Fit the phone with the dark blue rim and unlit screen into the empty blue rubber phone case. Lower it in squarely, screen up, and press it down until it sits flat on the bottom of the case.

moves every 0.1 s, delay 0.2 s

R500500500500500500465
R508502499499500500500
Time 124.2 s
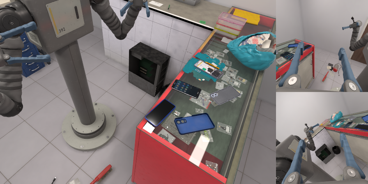C549 R423590387583507555547543423124e363667369 L505601471485507401402509516124e482672546

R521506497498500501500
R536511494497500501500
R547514492496500501500
R554517491495500501500e511498495
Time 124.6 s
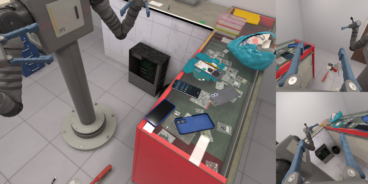C549 R426592386583508555547543423113e364667369 L505601471485507401402509516124e482672546

R560518491494500502500e515496492
R563520490493500502500e519494490
R565521490493500502500
R565522489493500502500
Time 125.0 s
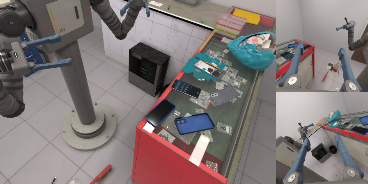C549 R444597382582513556547539421089e367667367 L505601471485507401402509516124e482672546

R566522489493500502500
R565522489492500502500e528489489
R565523489492500502500e532489490
R565524490492500502500e534488491
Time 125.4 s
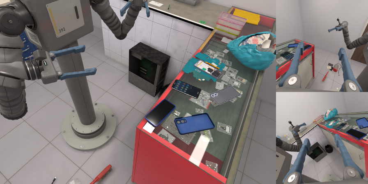C549 R466604378581519556548534419089e373663363 L505601471485507401402509516124e482672546

R565525490492499502500e534486491
R565525490491499502500e535485492
R564526489491499503500e537483493
R564527489490499503500e538482494
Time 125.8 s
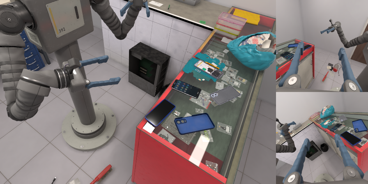C549 R487612374579526555549528417089e384659359 L505601471485507401402509516124e482672546

R563529489490499503500e539480495
R562530490489498503500e539478496
R561532490488498503500e540477498
R560535490487497504500e541474499
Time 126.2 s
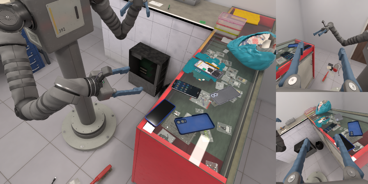C549 R508621370576535554550521416089e397653356 L505601471485507401402509516124e482672546

R558538490486496505500e542473501
R551540491484495505500
R543541493484495505500
R531538494484495505500
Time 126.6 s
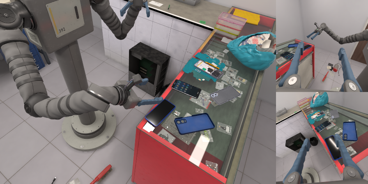C549 R527633366572546552553512416089e410645355 L505601471485507401402509516124e482672546

R520534495486495505500
R510525497489496504500
R504514498
R501506499
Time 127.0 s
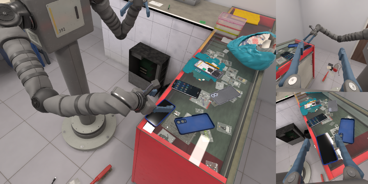C549 R537645364565559548559502419089e420637355 L505601471485507401402509516124e482672546

hold
hold
R501501500
R502507502
R504514504
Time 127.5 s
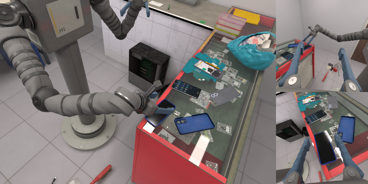C549 R538648363563562547559500420089e421635355 L505601471485507401402509516124e482672546

R505521505
R505524505
R505525504e502512510
R504524504
